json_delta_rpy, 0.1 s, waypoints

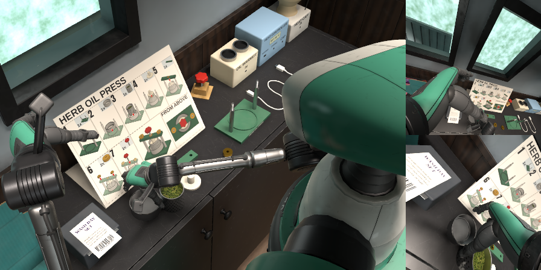R 503 -136 65, -2 -13 -99, 99 -13 0, 96, tips 15 -12 123, 24 104 125, 6 106 126, -10 40 66, -21 39 60. L 495 65 544, 1 -84 -55, -100 -5 6, 96, tips 15 12 123, 21 -106 124, 4 -106 125, -13 -107 122, -28 -104 102. Base. Camera 33 458 1150, 29 -60 -75, -90 -44 0

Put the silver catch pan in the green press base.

{"right": {"position": {"x": -0.6, "y": 0.0, "z": -29.1}, "rotation": {"roll": -0.1, "pitch": -0.1, "yaw": 1.1}, "grip": 0.88, "thumb": {"thumb_x": 0.0, "thumb_y": 11.0, "thumb_z": 2.0}, "index": {"index_x": 0.0, "index_y": -8.0, "index_z": 1.0}, "middle": {"middle_x": 0.0, "middle_y": -8.0, "middle_z": 0.0}, "ring": {"ring_x": -0.5, "ring_y": 0.0, "ring_z": 0.0}, "little": {"little_x": 0.5, "little_y": 0.0, "little_z": 0.1}}, "left": {"position": {"x": -0.1, "y": 0.0, "z": -0.3}, "rotation": {"roll": 0.1, "pitch": 0.0, "yaw": 0.0}}}
